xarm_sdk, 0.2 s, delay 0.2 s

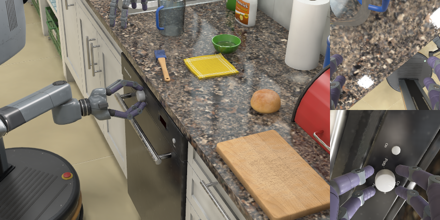R 554 127 777, 71 70 0, -31 31 90, 39, tips 22 -29 176, 22 29 176, -22 29 176, -22 -29 176. L 434 313 992, 0 0 -100, 0 -100 0, 151, tips 22 88 176, 22 -88 176, -22 -88 176, -22 88 176. Camera 1276 -1346 1795, -32 77 -55, 92 39 1
right.set_servo_cartesian([554.3, 127.4, 776.7, 89.9, 26.3, 134.7])
right.set_gripper_position(217)
right.move_thumb(22.1, -28.9, 175.7)
right.move_index(22.1, 29.0, 175.6)
right.move_middle(-22.1, 29.0, 175.6)
right.move_ring(-22.1, -28.9, 175.6)
left.set_servo_cartesian([433.8, 313.0, 991.5, -180.0, 0.0, 0.0])
left.set_gripper_position(850)
left.move_thumb(22.1, 87.6, 175.9)
left.move_index(22.1, -87.6, 175.9)
left.move_middle(-22.1, -87.6, 175.9)
left.move_ring(-22.1, 87.7, 175.9)

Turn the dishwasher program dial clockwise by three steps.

right.set_servo_cartesian([554.4, 127.8, 776.5, 90.1, 26.3, 134.9])
right.set_gripper_position(167)
right.move_thumb(22.1, -24.0, 175.7)
right.move_index(22.1, 25.0, 175.6)
right.move_middle(-22.1, 25.0, 175.6)
right.move_ring(-22.1, -24.9, 175.6)
left.set_servo_cartesian([433.8, 312.8, 991.7, -180.0, 0.0, 0.0])
